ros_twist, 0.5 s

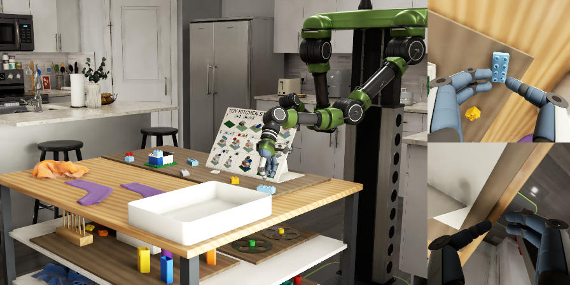R 346 -176 954, 0 0 -100, -79 -62 0, 21, tips 0 -19 129, 12 18 131, -12 18 131. L 732 -7 936, 0 0 -100, 96 26 0, 20, tips 0 19 129, 12 -18 131, -12 -18 131. Base. Camera 2246 1144 1410, -72 -67 -18, -69 73 0

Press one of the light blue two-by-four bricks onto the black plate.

right_twist: {linear: {x: 0.000, y: 0.000, z: 0.000}, angular: {x: 0.00, y: 0.00, z: 0.00}}
right_gripper: {position: 0.021}
right_thumb: {thumb_x: 0.000, thumb_y: 0.000, thumb_z: 0.000}
right_index: {index_x: 0.000, index_y: 0.000, index_z: 0.000}
right_middle: {middle_x: 0.000, middle_y: 0.000, middle_z: 0.000}
left_twist: {linear: {x: 0.000, y: 0.000, z: -0.049}, angular: {x: 0.00, y: 0.00, z: 0.00}}
left_gripper: {position: 0.020}
left_thumb: {thumb_x: 0.000, thumb_y: 0.000, thumb_z: 0.000}
left_index: {index_x: 0.000, index_y: 0.000, index_z: 0.000}
left_middle: {middle_x: 0.000, middle_y: 0.000, middle_z: 0.000}
cmd_vel: {linear: {x: 0.000, y: 0.000}, angular: {z: 0.000}}
